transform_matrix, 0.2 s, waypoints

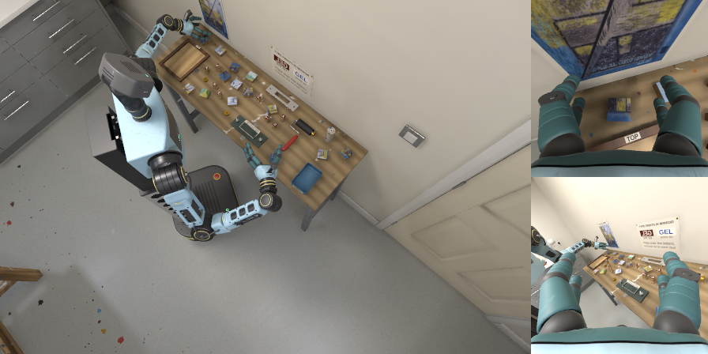R 417 -181 1143, 20 98 -7, 90 -21 -38, 112, tips 19 -66 131, 19 66 131, -19 66 131, -19 -66 131. L 358 698 912, 77 14 -63, 18 -98 0, 106, tips 19 62 131, 19 -60 132, -19 -60 132, -19 60 132. Base. Camera 316 -691 2324, 6 32 -95, 94 -33 -5
right matrix: 0.387 0.901 0.199 0.417 -0.012 -0.211 0.977 -0.181 0.922 -0.380 -0.071 1.143; gripper: 0.112; thumb: 0.019 -0.066 0.131; index: 0.019 0.066 0.131; middle: -0.019 0.066 0.131; ring: -0.019 -0.066 0.131
left matrix: 0.615 0.178 0.768 0.358 0.114 -0.984 0.137 0.698 0.780 0.004 -0.625 0.912; gripper: 0.106; thumb: 0.019 0.062 0.131; index: 0.019 -0.060 0.132; middle: -0.019 -0.060 0.132; ring: -0.019 0.060 0.132
base: 0.000 0.000 0.000

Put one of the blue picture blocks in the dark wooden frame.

right matrix: 0.386 0.901 0.199 0.417 -0.013 -0.211 0.977 -0.181 0.923 -0.379 -0.070 1.143
left matrix: 0.616 0.179 0.768 0.358 0.115 -0.984 0.137 0.698 0.780 0.004 -0.626 0.912; gripper: 0.110; thumb: 0.019 0.063 0.131; index: 0.019 -0.063 0.131; middle: -0.019 -0.063 0.131; ring: -0.019 0.063 0.131
